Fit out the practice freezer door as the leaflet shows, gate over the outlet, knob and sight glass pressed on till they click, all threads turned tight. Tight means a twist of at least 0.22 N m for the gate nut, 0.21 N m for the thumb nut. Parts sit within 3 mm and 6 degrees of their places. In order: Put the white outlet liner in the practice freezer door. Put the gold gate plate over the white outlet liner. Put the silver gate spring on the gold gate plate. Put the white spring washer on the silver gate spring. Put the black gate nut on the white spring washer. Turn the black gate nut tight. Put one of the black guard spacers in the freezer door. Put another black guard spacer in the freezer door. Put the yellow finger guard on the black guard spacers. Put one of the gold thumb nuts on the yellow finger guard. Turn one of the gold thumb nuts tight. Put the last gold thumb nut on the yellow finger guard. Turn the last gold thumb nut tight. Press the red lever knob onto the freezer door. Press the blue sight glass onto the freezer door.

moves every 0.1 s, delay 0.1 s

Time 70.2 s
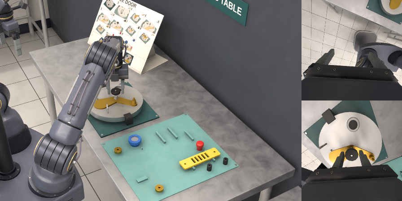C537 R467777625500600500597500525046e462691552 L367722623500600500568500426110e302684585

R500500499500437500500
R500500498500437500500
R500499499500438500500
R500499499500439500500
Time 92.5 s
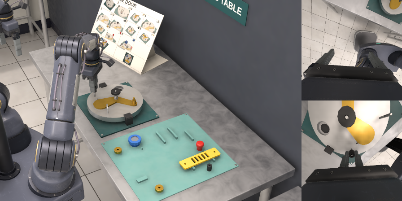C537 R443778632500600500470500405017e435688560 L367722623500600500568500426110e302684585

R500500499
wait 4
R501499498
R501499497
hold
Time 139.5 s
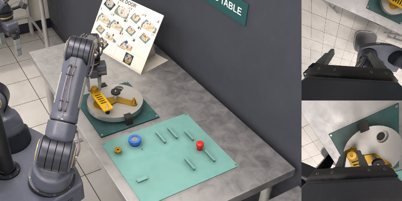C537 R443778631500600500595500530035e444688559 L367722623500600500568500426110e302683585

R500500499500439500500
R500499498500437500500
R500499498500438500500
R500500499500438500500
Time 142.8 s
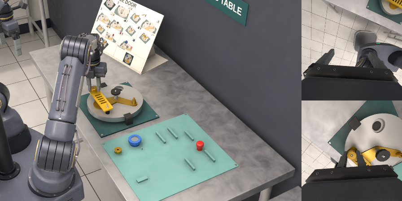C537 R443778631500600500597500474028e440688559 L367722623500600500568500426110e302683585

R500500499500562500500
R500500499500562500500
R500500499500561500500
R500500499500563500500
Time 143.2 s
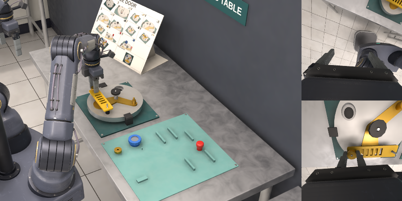C537 R443778631500600500540500408028e432687561 L367722623500600500568500426110e302683585

R500500499500562500500
R500500499500562500500
R500500499500556500510e479505504
R500500499500530500508
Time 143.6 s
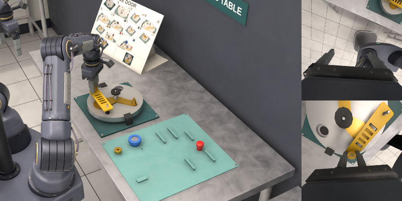C537 R443778631500600500454500411028e424688562 L367722623500600500568500426110e302683585

R500500499500499500500
R500499499500482500500
R501499499500478500500
R501499498500479500500
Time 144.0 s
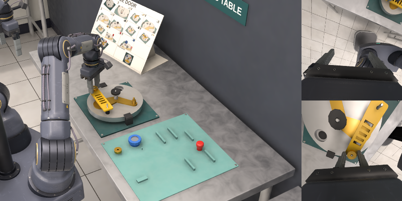C537 R443778632500600500454500411036e422689562 L367722623500600500568500426110e302683585

R500500498500477500500
R500500498500463500500
R500499499500448500500
R500499499500440500500
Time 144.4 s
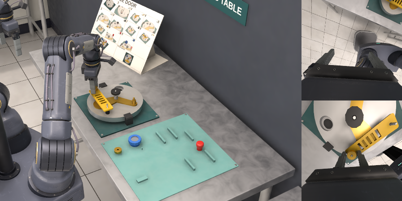C537 R443778631500600500508500400036e428688561 L367722623500600500568500426110e302683585

R500499499501438500500
R500499498501439500500
R500499498500437500500
R500499499500437500500
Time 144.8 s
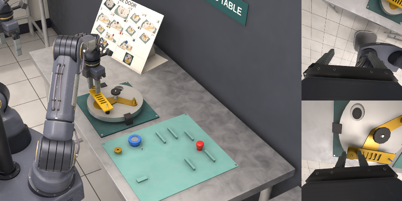C537 R443778631500600500576500435036e434687560 L367722623500600500568500426110e302683585

R500499499500439500500
R500499499500439500500
R500499498500439500500
R500500498500439500500
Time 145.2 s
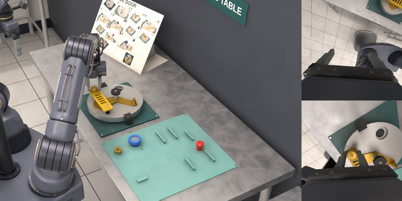C537 R443778631500600500596500530036e444689559 L367722623500600500568500426110e302683585

R500500499500438500500
R500500499500437500500
R500499499501438500500
R500499498501438500500
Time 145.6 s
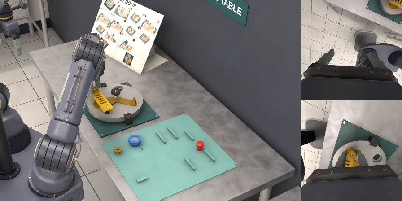C537 R443778631500600500547500588036e450691559 L367722623500600500568500426110e302684585

R500499498500438500500
R500500499500439500500
R500500499500439500500e511507500
R500499498501438500500
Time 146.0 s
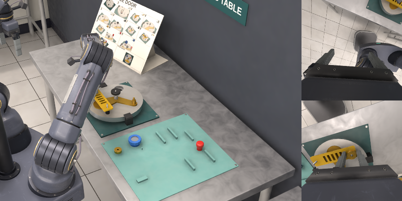C537 R443778632500600500460500592036e457694559 L367722623500600500568500426110e302684585

R499499498500437500488
R500499499500438500500
R500499499500443500500
R500499498501463500500
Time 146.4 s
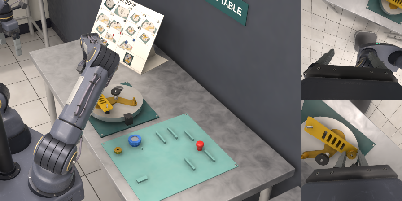C537 R443778632500600500402500517028e463698559 L367722623500600500568500426110e302684585

hold
R500499498500498500500
hold
hold
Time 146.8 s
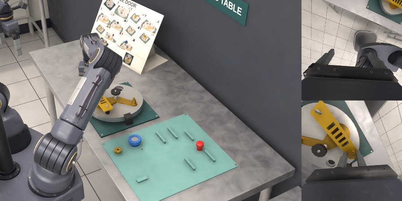C537 R443778632500600500400500504028e464699558 L367722623500600500568500426110e302684585

hold
R500499498500525500500
R500499498500550500500
R500499498500562500500
R500499498500563500500
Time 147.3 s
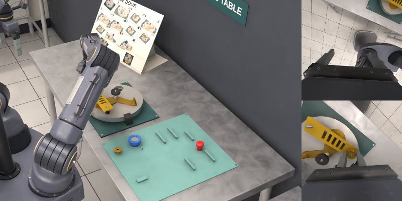C537 R443778632500600500412500548028e461697558 L367722623500600500568500426110e302684585

R500499498500562500500
R500499498500563500500
R500499498500562500500
R500499498500562500500
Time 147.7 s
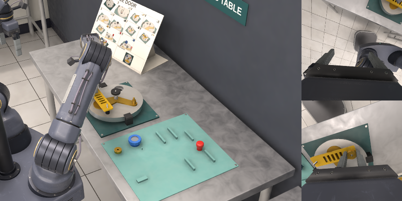C537 R443778631500600500493500600028e454692558 L367722623500600500568500426110e302684585

R500499499500562500500
R500499499500562500500
R500499499500561500500
R500499499500562500500
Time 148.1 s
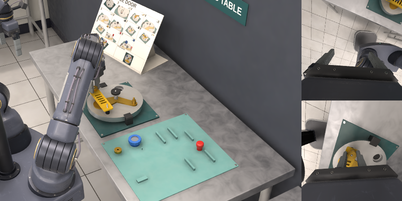C537 R443778631500600500574500568028e447690559 L367722623500600500568500426110e302684585

R500499499500562500500
R500499499500562500500
R500499499500561500500
R500499499500563500500
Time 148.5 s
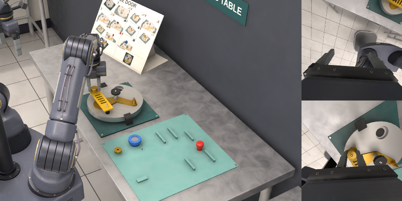C537 R443778631500600500599500485028e440688560 L367722623500600500568500426110e302684585

R500499499500563500500
R501499499500563500500
R501499499500562500500
R501499499500562499500
